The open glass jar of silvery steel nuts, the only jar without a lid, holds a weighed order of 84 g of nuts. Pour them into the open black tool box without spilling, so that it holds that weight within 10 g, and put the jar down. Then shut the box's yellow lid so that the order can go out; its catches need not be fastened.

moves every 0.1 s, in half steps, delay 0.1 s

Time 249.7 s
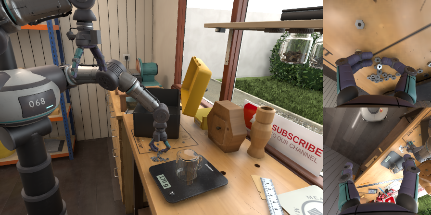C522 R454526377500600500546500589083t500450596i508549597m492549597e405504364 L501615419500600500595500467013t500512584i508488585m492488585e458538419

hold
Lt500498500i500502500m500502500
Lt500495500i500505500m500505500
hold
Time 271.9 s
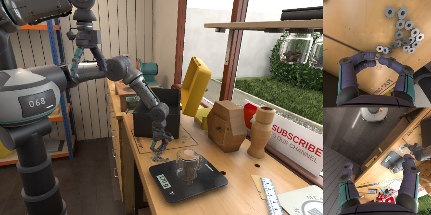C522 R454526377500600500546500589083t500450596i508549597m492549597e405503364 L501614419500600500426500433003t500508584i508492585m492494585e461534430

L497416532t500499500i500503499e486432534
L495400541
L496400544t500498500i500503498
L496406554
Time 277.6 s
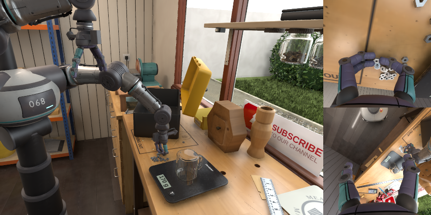C522 R454526377500600500546500589083t500450596i508549597m492549597e405504364 L504615416500600500546500411005t500508583i508492584m492492584e459539422

hold
Lt500499500
Lt500499499
Lt500498499i500501500m500502499
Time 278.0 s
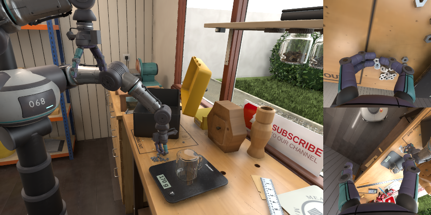C522 R454526377500600500546500589083t500450596i508549597m492549597e405504364 L504615416500600500546500411005t500508584i508493584m492492585e459539422

hold
hold
L500498500t500500501m500501500
L500494500t500499500i500501500
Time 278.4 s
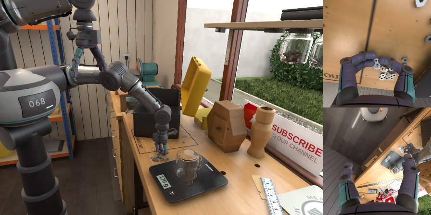C522 R454526377500600500546500589083t500450596i508549597m492549597e405504364 L504615416500600500546500411004t500507583i508494584m492492585e459539422

L500490500t500499499m500502499
L498482503t500499500i500500501m500502500
L494456518
L493428534m500503500
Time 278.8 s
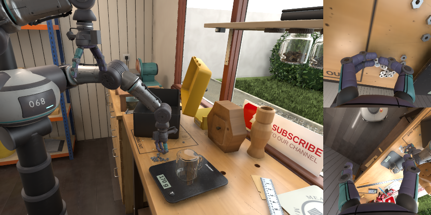C522 R454526377500600500546500589083t500450596i508549597m492549597e405504364 L504613416500600500546500411003t500507584i508494584m492492585e459537422

L493414541
L491414543
L492416546
L491420550t500499499m500502498
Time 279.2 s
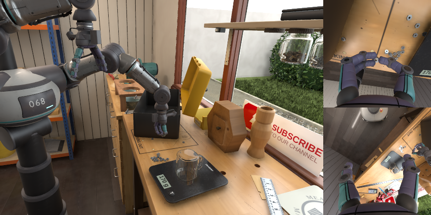C522 R454526377500600500546500589083t500450596i508549597m492549597e405504364 L502596424500600500546500411003t500508585i508494585m492493586e456522426

L492434563
L493452579m500503498e490462552
L495472590
L496492593
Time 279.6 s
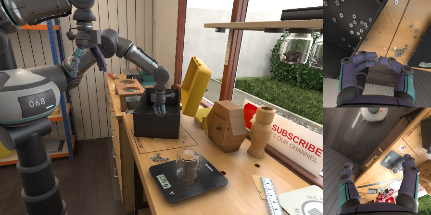C522 R454526377500600500546500589083t500450596i508549597m492549597e405504364 L501583436500600500546500411003t500508585i508494585m492493585e452511435

L496518581
L496540564
L498544538t500498498
L500536514
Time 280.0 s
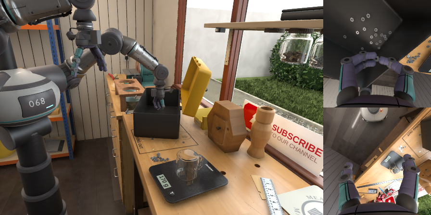C522 R454526377500600500546500589083t500450596i508549597m492549597e405503364 L500583454500600500546500411003t500508585i508494585m492494585e454512445

L499520502
Lt500498498
hold
Lt500497499
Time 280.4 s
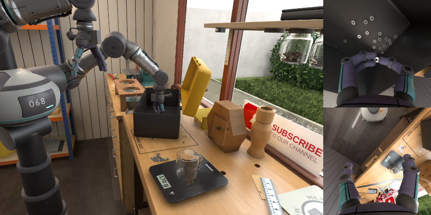C522 R454526377500600500546500589083t500450596i508549597m492549597e405503364 L500590458500600500546500411003t500508584i508494585m492493585e456514447

Lt500499500i500499500m500501498
Lt500503500i500495500m500498498
Lt500505500m500496498
Lt500505499
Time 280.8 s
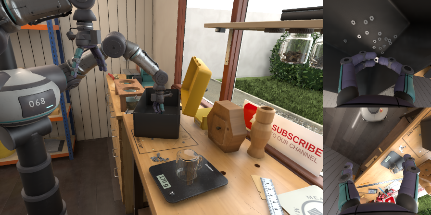C522 R454526377500600500546500589083t500450596i508549597m492549597e405503364 L500590458500600500546500411004t500508584i508493585m492492585e456514447

Lt500503500m500497500
Lm500498501
hold
hold
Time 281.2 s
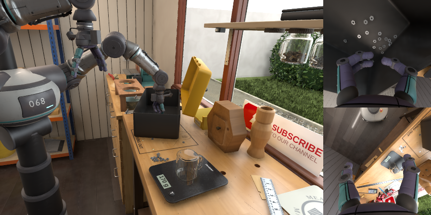C522 R454526377500600500546500589083t500450596i508549597m492549597e405503364 L500590458500600500546500411012t500512583i508489585m492489584e456514447

hold
hold
L500496500
L498482499
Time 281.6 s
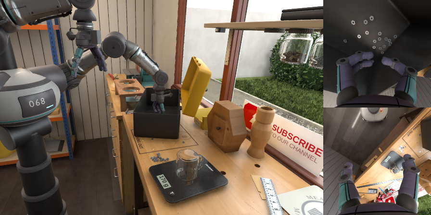C522 R454526377500600500546500589083t500450596i508549597m492549597e405503364 L500590458500600500546500411013t500513584i508489585m492488584e456514447

L499464492
L493454465
L489454436
L485470414
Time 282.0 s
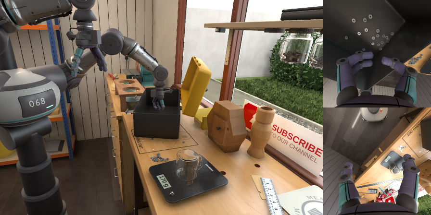C522 R454526377500600500546500589083t500450596i508549597m492549597e405503364 L499583454500600500546500411013t500513584i508489585m492488584e453511444

L482486404
L482496401
L482500401
L482502401
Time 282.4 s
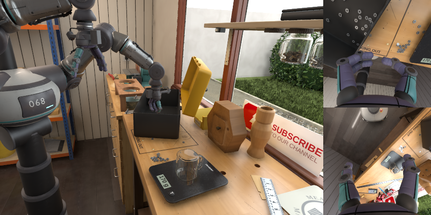C522 R454526377500600500546500589083t500450596i508549597m492549597e405503364 L496579434500600500546500411013t500513584i508489585m492488584e448508432

L482506401
L483522407
L485544421
L492568450
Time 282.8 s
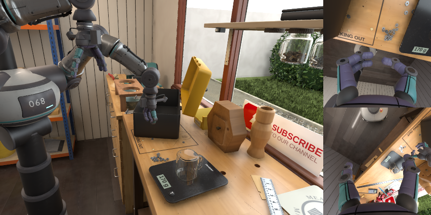C522 R454526377500600500546500589083t500450596i508549597m492549597e405503364 L492582413500600500546500411013t500513584i508489585m492488584e444511420

L496588478
L499596494
L500592500
L500572500
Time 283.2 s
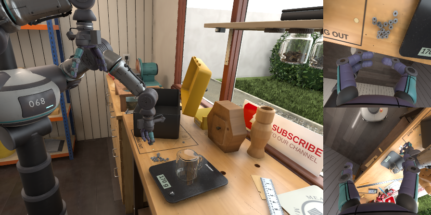C522 R454526377500600500546500589083t500450596i508549597m492549597e405503364 L491600406500600500547500411013t500513584i508489585m492488584e448521414

L499550502
L499536502
L500528500
L500520500
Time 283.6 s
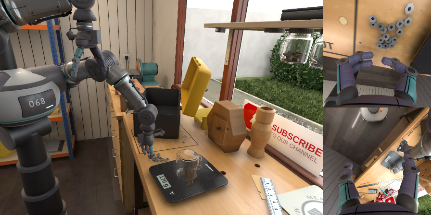C522 R454526377500600500546500589083t500450596i508549597m492549597e405503364 L491611406500600500546500411013t500513584i508489585m492488584e452530414

L499512502
L502504504
L504500508
L510500514
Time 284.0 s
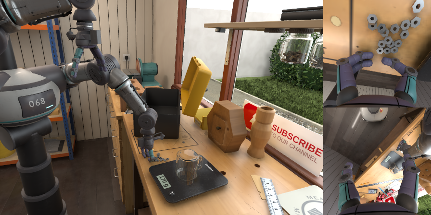C522 R454526377500600500546500589083t500450596i508549597m492549597e405503364 L491615406500600500546500411013t500513584i508489585m492488584e453532414

L512500521
L514500525i500499500
L516500526
L517500527
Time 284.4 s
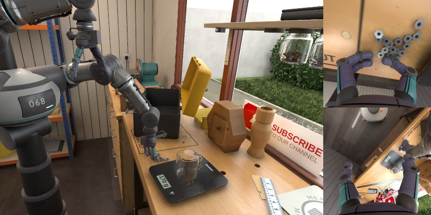C522 R454526377500600500546500589083t500450596i508549597m492549597e405503364 L493615410500600500546500411013t500513584i508489585m492488584e455533417

L517498524i500499500
L515498523t500500501
L514500522
L512500518
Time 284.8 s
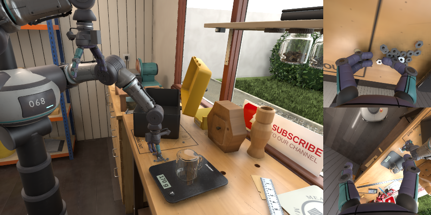C522 R454526377500600500546500589083t500450596i508549597m492549597e405503364 L497615416500600500546500411013t500513584i508488585m492488584e457534420

L506498512
L500490503
L495480497
L479468485
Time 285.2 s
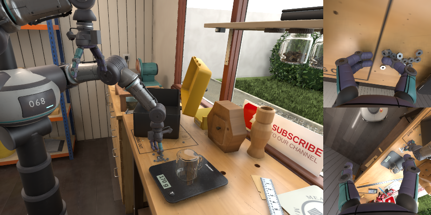C522 R454526377500600500546500589083t500450596i508549597m492549597e405503364 L499615418500600500546500411013t500513584i508488585m492488584e458533422

L467458474
L465464473
L472478480
L485490490
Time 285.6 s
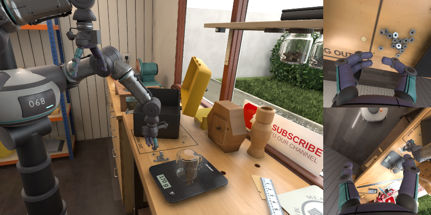C522 R454526377500600500546500589083t500450596i508549597m492549597e405503364 L493607414500600500547500411013t500513584i508488585m492488584e453525419

hold
hold
hold
L506510502500510500500
L513522502500518500500
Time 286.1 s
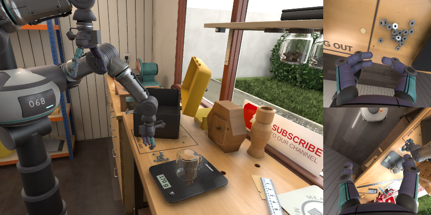C522 R454526377500600500546500589083t500450596i508549597m492549597e405503364 L491606413500600500546500411013t500513584i508488585m492488584e452524418

L518526503500520500500
L515524503500518500500
L509514501500512500500
hold
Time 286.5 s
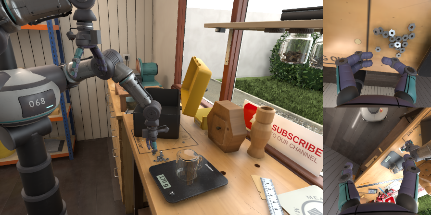C522 R454526377500600500546500589083t500450596i508549597m492549597e405503364 L494611413500600500534500406013t500513584i508488585m492488584e455529419

hold
hold
L500510500500502500500
L500518500
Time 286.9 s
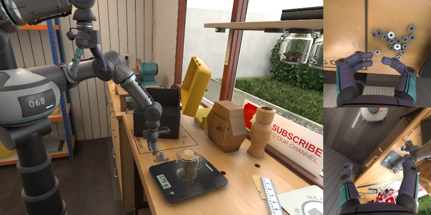C522 R454526377500600500546500589083t500450596i508549597m492549597e405503364 L495612413500600500532500405013t500513584i508488585m492488584e456530419

L499518502500502500500
L499512502
hold
hold
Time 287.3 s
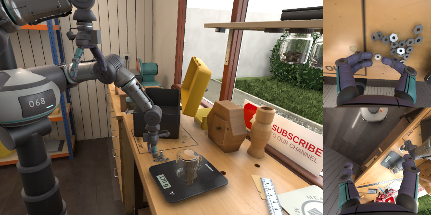C522 R454526377500600500546500589083t500450596i508549597m492549597e405503364 L495615413500600500531500405013t500513584i508488585m492488584e456532419

Lt500498500i500502500m500501501
Lt500495500i500505500m500504501
Li500505500m500505500
Lt500499499i500501499m500501499
Lt500499499i500501499m500501499
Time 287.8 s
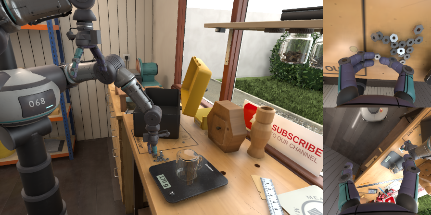C522 R454526377500600500546500589083t500450596i508549597m492549597e405503364 L495615413500600500531500405007t500509584i508491585m492491585e457533419

Li500501499m500501499
Lt500500501i500501500m500501500
Lt500501500
Lt500499499i500501500m500501500
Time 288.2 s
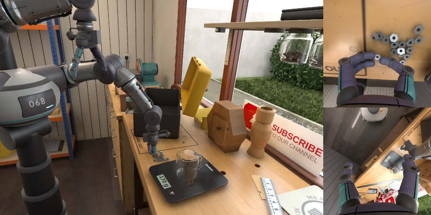C522 R454526377500600500546500589083t500450596i508549597m492549597e405503364 L495615413500600500531500405005t500509584i508492584m492492584e457532419

L498498499t500499500m500500501
L498496499t500498499m500501500
L500490500
L500482503i500502499
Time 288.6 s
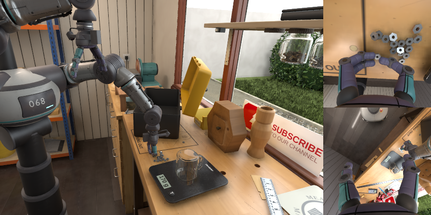C522 R454526377500600500546500589083t500450596i508549597m492549597e405503364 L495615413500600500531500405005t500508584i508492585m492493585e456532419

L501456520t500500501i500501500
L501430540t500499500m500501500
L501416550i500501499
L503414551t500498499i500502499e484436540
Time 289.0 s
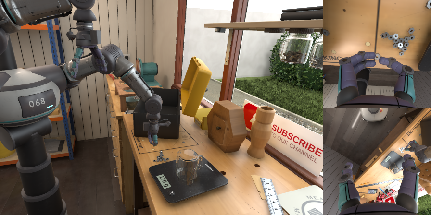C522 R454526377500600500546500589083t500450596i508549597m492549597e405503364 L495604419500600500531500405004t500508584i508492585m492494584e455524422

L503416551t500499500i500502500
L504422557t500498499i500502499
L503434568t500499500i500502500
L505450580
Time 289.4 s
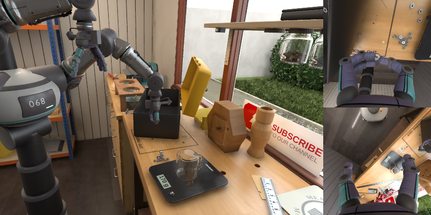C522 R454526377500600500546500589083t500450596i508549597m492549597e405504364 L496586431500600500531500405003t500507584i508492585m492494584e451512430

L505470590
L506490595i500503499
L506518585
L504538567
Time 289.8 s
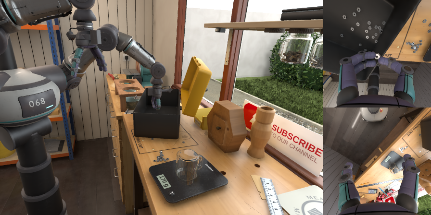C522 R454526377500600500546500589083t500450596i508549597m492549597e405504364 L497581451500600500531500405003t500507584i508492586m492494584e451508442

L502542538
L501536513i500503498
L499522502
hold
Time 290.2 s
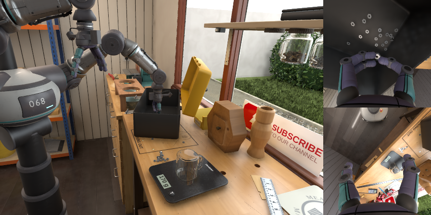C522 R454526377500600500546500589083t500450596i508549597m492549597e405504364 L498589458500600500531500405003t500508584i508493585m492494584e454512448

Li500503498
hold
Li500499500
Li500498501
